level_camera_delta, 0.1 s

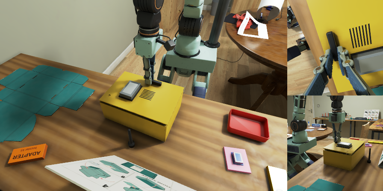R 9 407 505, 0 100 0, -43 0 -90, 13. Base. Camera 545, -3 71 71, 100 4 0

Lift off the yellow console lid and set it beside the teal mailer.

R499486499499500501487 B500500500
